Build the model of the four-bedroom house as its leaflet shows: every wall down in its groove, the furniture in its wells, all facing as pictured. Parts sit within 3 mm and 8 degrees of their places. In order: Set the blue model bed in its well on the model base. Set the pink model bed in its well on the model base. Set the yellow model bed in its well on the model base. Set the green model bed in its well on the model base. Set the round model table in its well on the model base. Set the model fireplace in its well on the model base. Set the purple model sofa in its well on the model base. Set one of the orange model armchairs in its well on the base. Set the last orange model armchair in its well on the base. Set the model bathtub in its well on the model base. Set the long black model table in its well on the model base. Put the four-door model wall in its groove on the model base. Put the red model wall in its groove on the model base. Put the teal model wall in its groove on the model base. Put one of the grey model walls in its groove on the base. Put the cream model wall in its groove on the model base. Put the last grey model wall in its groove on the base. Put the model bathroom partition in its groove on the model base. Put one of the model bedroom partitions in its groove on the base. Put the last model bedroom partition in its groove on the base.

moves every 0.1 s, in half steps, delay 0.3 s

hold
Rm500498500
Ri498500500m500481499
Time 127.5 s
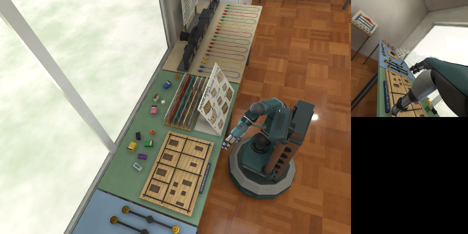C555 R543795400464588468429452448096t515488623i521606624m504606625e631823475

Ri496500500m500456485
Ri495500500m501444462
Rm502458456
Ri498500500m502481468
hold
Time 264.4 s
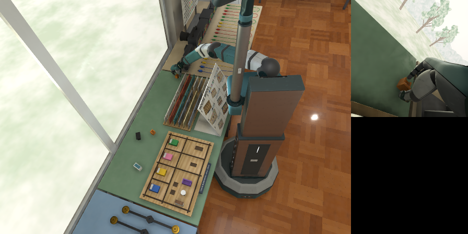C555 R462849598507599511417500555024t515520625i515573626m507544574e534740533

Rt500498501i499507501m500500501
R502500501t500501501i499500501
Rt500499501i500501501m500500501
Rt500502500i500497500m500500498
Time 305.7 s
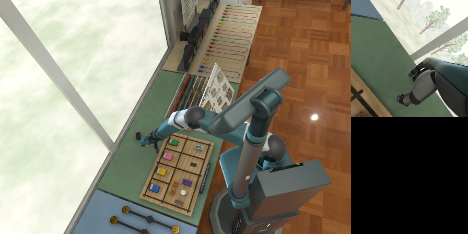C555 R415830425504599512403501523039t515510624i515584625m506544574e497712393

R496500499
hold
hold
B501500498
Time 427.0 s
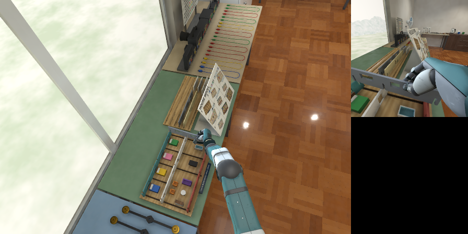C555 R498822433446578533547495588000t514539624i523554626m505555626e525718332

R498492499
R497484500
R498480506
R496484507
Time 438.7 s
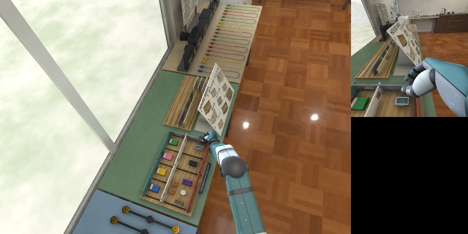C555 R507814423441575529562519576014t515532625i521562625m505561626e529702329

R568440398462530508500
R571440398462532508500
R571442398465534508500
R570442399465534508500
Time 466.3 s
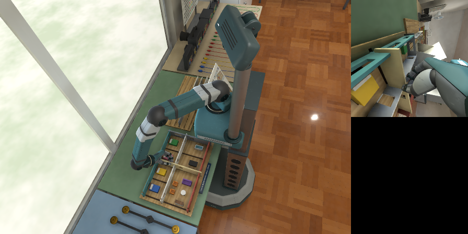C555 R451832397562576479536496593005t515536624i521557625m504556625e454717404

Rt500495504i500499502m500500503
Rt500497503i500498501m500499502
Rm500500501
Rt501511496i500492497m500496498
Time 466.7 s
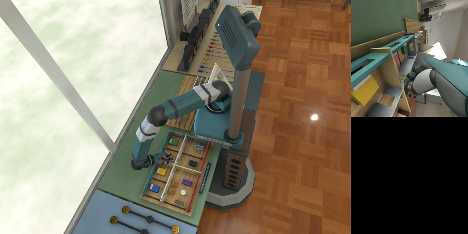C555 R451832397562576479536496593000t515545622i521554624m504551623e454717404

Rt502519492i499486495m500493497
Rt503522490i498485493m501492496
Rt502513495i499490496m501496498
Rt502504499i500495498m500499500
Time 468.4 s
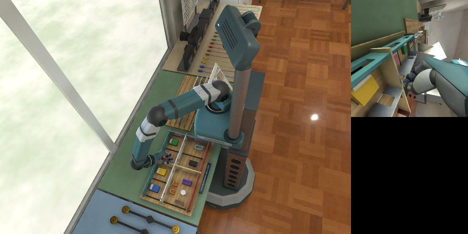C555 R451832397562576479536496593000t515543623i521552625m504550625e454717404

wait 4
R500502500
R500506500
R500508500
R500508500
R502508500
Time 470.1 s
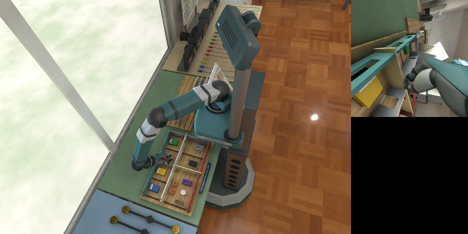C555 R451835397562576479536496593000t513544624i521553626m504551625e454720403

Rt508501500
hold
hold
Rt503502500
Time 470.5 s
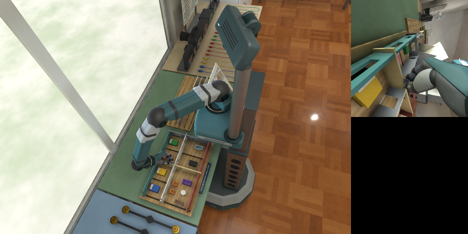C555 R451834397562576479536496593000t515544624i521554626m504551625e454719404

Rt500490501i500506500m500509501
Rt500486500i500510500m500512501
Rt501484500i500507500m500509500
Rt502486500
Rt501498500
Rt500503501
hold
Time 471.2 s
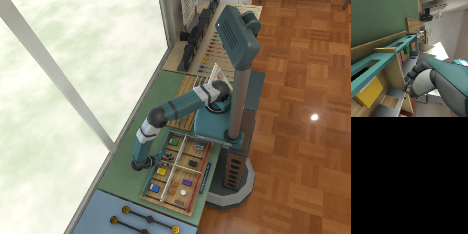C555 R451835397562576479536496593013t515533624i521561626m504561626e454720403

hold
hold
hold
R501474504
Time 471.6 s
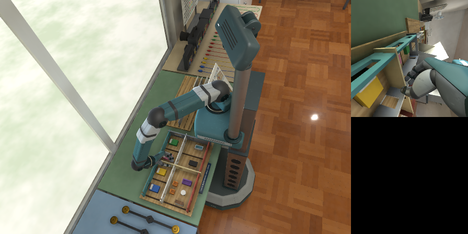C555 R451835397562576479536496593016t515531625i521561626m504561625e454720403

R502450514500504500500
R506454550502516502500
R511472589503528505500
R512486620505540505500
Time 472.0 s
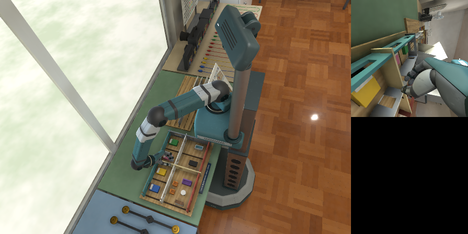C555 R451831397562576479537496593014t515532625i521561626m504561625e454718404

R516494634505546507500
R519498639507552507500
R520498633507554505500
R519500617508550503500
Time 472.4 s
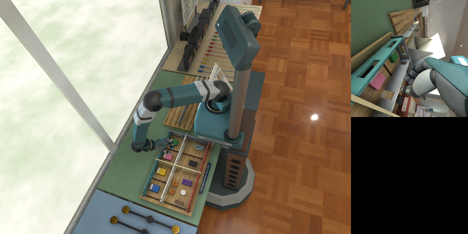C555 R453826417553578468557495582014t515532625i521561626m504561625e451706418

R514500598508542503500
R509500568506532503500
R507500544504520501500
R503500521502510500500
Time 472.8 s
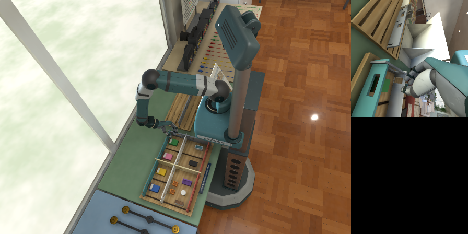C555 R456826445534582454584495554014t515532625i521561626m504561625e448700446

hold
hold
hold
hold
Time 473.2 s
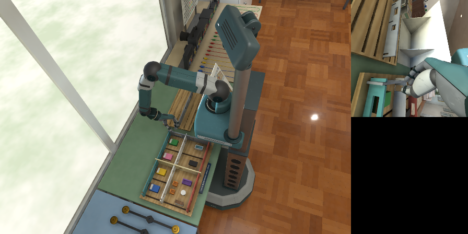C555 R457826453527583451590495542014t515532625i521561626m504561625e450699458

hold
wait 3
B496500495
B487500484
B478501472
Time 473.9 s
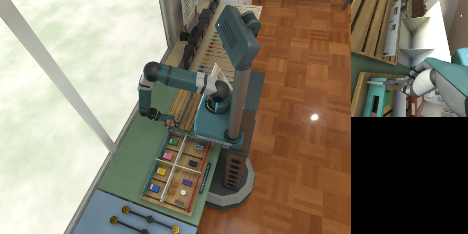C555 R457826453527583452590495543014t515532625i521561626m504561625e450699458

B477501471
R502500500 B487500484
R496502500
hold
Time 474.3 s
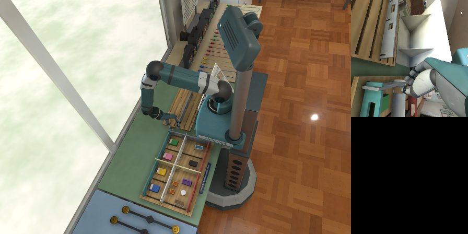C555 R462826455525583451592495539014t515532625i521561626m504561625e455699460

hold
hold
hold
hold
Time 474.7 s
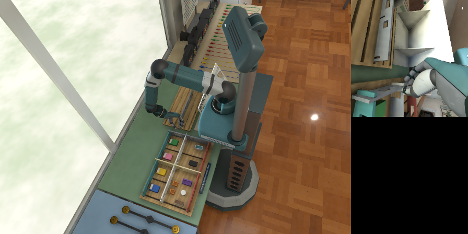C555 R465826456524583450593495536014t515532625i521561626m504561625e459699461

hold
hold
R508502523502510500500
R513506549504522500500
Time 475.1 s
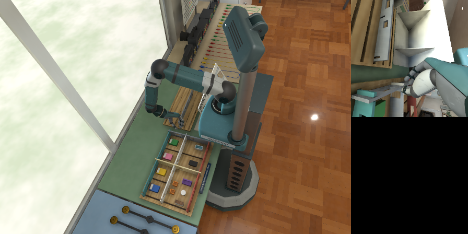C555 R466826456524583450593495536014t515532625i521561626m504561625e459699461

R521508578504534502500
R525510599506542503500
R528512609508548501500
R530514611508548499500
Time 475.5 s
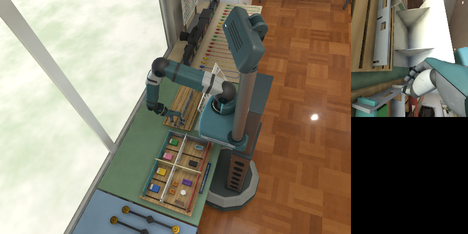C555 R467827461520584449596495529014t515532625i521561626m504561625e460699466

R530512609508546499500
R527512603508540499500
R522512588508534499500
R515508574508526499500
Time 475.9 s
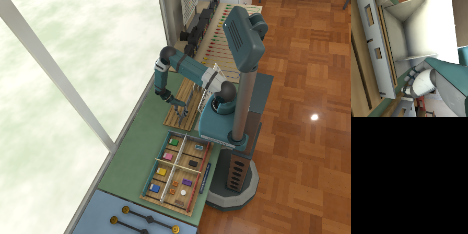C555 R472829483502586449600495495014t515532625i521561626m504561625e470701489

R509506553506518499500
R507504535504512500500
R502502516
hold
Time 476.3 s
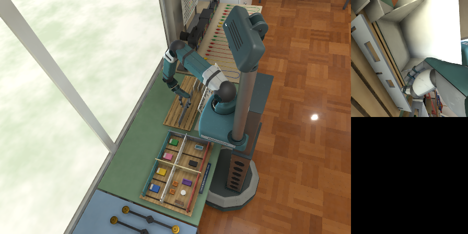C555 R477831503490589455595495469014t515532625i521561626m504561625e481705503

hold
hold
hold
hold
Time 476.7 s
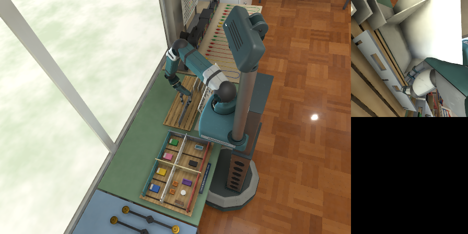C555 R478832509487589457593496464014t515532625i521561626m504561625e484707506

R502504498506500505500
R504510496513502509500
R504512496517502512500
R502512496515500511500
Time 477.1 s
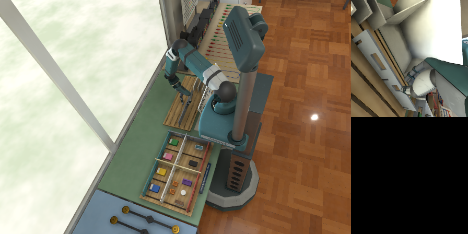C555 R478832508487590457593496464014t515532625i521561626m504561625e484706505

R502520496509500507500
R502526498
R504522498500500502500
R508512497498498502500
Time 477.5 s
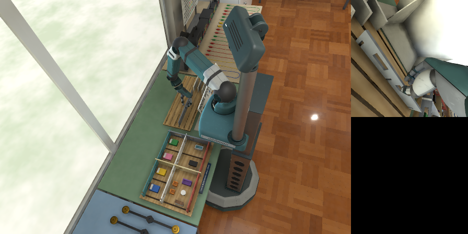C555 R479835508480592467593508464014t515532625i521561626m504561625e484702504

R508506497
hold
hold
hold
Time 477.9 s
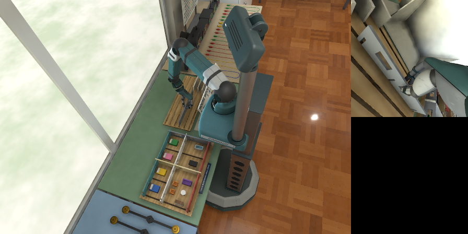C555 R480839507479592467593509464014t515532625i521561626m504561625e484705505

Rt500506500i500494500m500495500
hold
Rt500506500i500493500m500494500
Rt500506500i500493500m500494500
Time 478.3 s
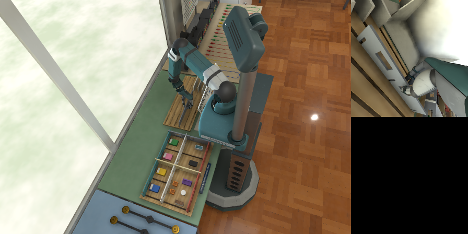C555 R480839507479592467593509464014t515532625i521561626m504561625e484705506

Rt500502499i500495499m500499499
Rt501511496i499493497m500498498
Rt502520492i499489495m500495497
Rt503526489i499485493m500493497
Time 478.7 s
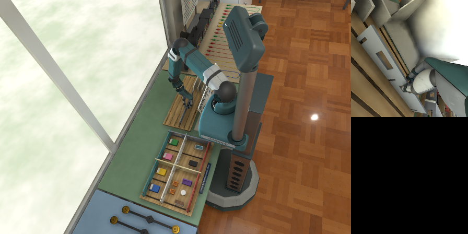C555 R480839507479592467593509464003t515537626i521555627m504555626e484705506

Rt503524490
Ri498484493m501492496
Rt502524490
hold
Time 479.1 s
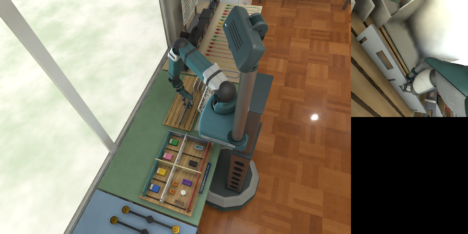C555 R480839507479592467593509464000t516539624i523554626m504555625e484705506

hold
Rt502524490i497489495
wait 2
Rt501523490i497487495
hold
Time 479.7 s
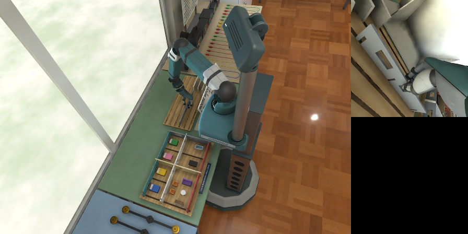C555 R480839507479592467593509464000t516539624i524554626m505555625e485705506

Rt500523490
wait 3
R498474496
R495450489500498500500
R485436468500490500500
R473432445498482498500
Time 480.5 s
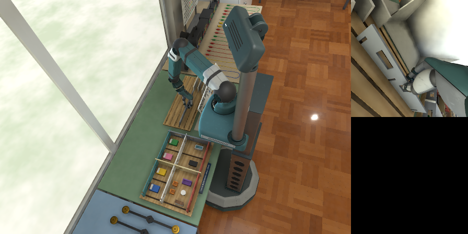C555 R480839507479592467593509464000t516540624i522555626m505555625e484705506

R461430422498474496500
R457430406498466496500
R454438395498460496500
R450450393498458496500
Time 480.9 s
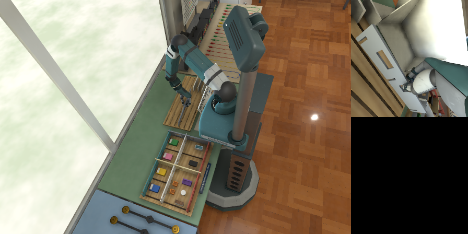C555 R477827501482592466595508471000t516540624i522555626m505555625e483694498

R448468391498456496500
R448484391498456496500
R453496401498460496500
R461504420498466498500
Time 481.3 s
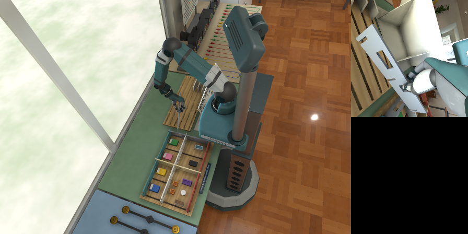C555 R467814479494592462600505498000t516540624i522555626m505555625e474682477

R471508443498476500500
R481506464498484500500
R491502485
hold
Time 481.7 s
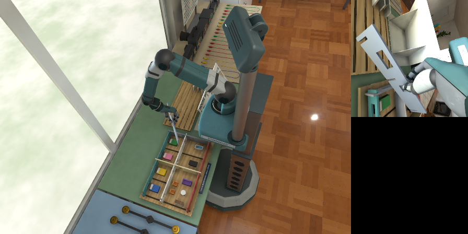C555 R457812457508592463596502527000t516540624i522555626m505555625e466683457

R500500504
hold
hold
hold
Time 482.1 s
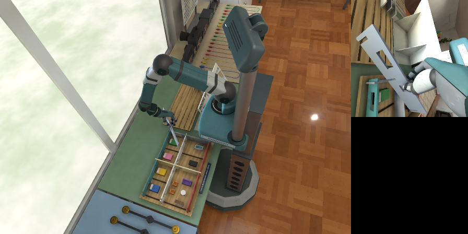C555 R455813452511592463594502534000t516540624i522555626m505555625e465684452

B497500502
B489500506
B476500511
B463500515
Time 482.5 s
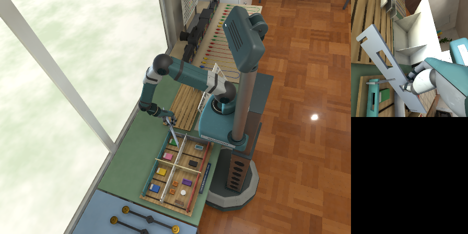C555 R455813452511592463594502534000t516540624i522555626m505555625e465684452

B453499519
B445499524
R500500498500500500500 B439499526
B436499528
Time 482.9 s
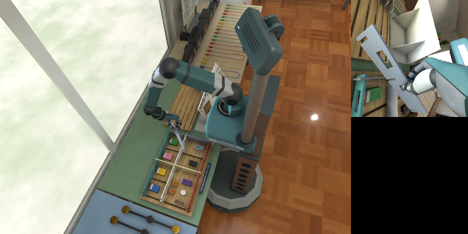C555 R465813443513592463593502538000t516540624i522555626m505555625e473684446

B435498531
B437498530
B442499527
B449499523
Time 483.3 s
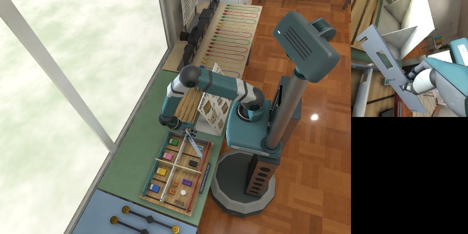C555 R489813426516592465589502545000t516540624i522555626m505555625e495684430

B459499520
B470500514
R497500503 B482500507
B496500507
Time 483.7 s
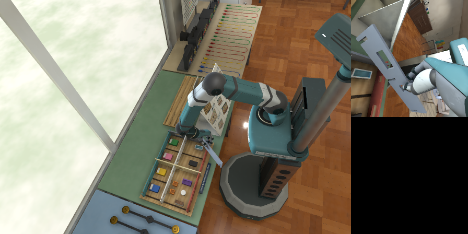C555 R512813412518592466585502552000t516540624i522555626m505555625e519684416

B511500516
R496502499 B526501533
B538502551
B547503561
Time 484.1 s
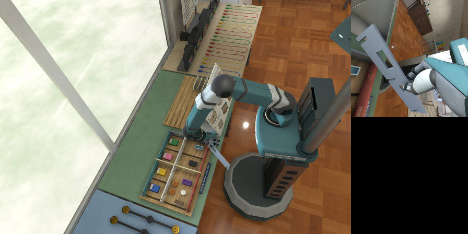C555 R518813409519592466584502554000t516540624i522555626m505555625e528684412

R499500497 B551503564
B549503562
B542502554
B531502539
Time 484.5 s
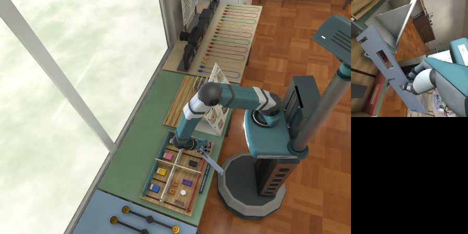C555 R503813397524592470575502566000t516540624i522555626m505555625e514684403

R503498502 B517501521
B509501500
B514500480
B527500463
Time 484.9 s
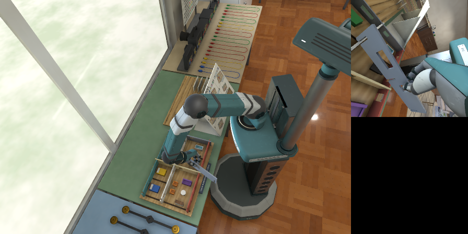C555 R490813383528592474565502576000t515540624i522555626m505555625e499684389

R491502503 B540499448
B549498437
B553497431
B552497433
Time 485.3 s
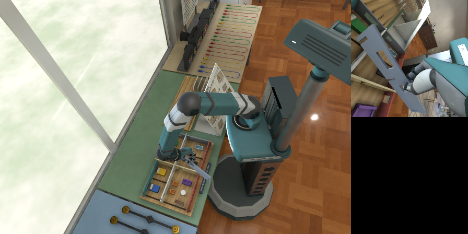C555 R480813389526592472570502572000t515540624i522555626m505555625e491684392

B547497439
B539498450
B527499466
B514500484
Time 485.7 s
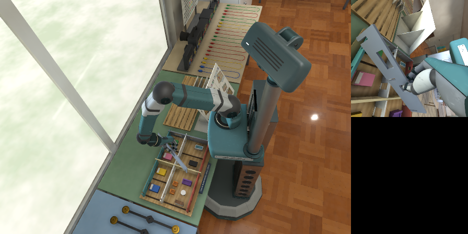C555 R454813409520592467582502557000t516540624i522555626m505555625e467684410

hold
R503498495
hold
hold
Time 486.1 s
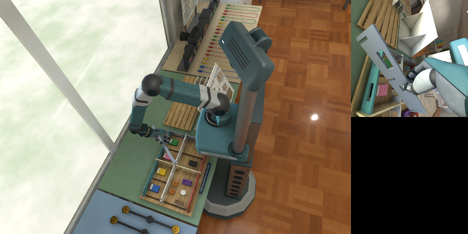C555 R444813420518592465587502549000t516540624i522555626m505555625e454684422

R499500502
hold
hold
hold
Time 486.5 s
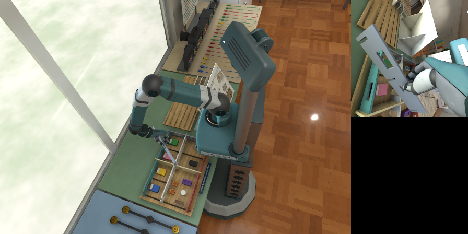C555 R444813419518592465587502549000t516540624i522555626m505555625e454684422

R500502471500490500500
R498502437501480498500
R496504399503468497500
R496508377503462497500
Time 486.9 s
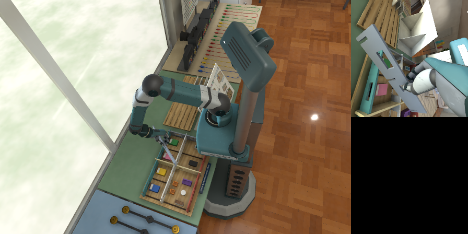C555 R445813419518592465587502550000t516540624i522555626m505555625e454684422

R495508366503460497500
R496508364503460497500
R496508362503462497500
R496508362502466499500
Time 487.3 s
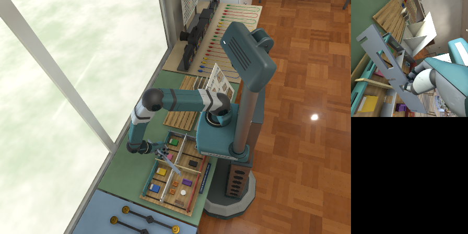C555 R444814396527592473572499570000t515540624i522555626m505555625e455688405

R493508365502470499500
R495508368502472499500
R495508382502478499500
R495508403502482499500
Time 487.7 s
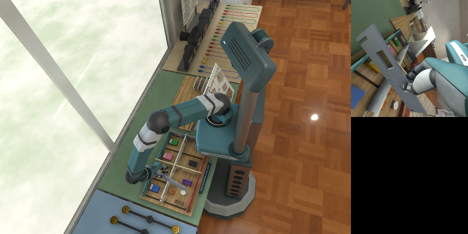C555 R444816366535592485550495586000t515540624i522555626m505555625e460697382

R494514438500488500500
R494522469
R494516490
R496506501500500500500
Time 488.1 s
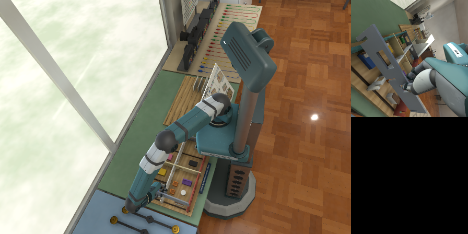C555 R444818343538592493536492593000t515540624i522555626m505555625e465712367

hold
hold
hold
hold
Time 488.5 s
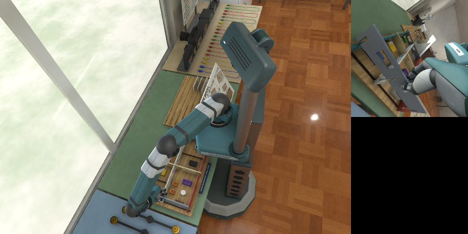C555 R443821340538592494535492593000t515540624i522555626m505555625e466717364

hold
R499500502501500498500
R499502502
R499506502501498498500
R500508500
R500510500
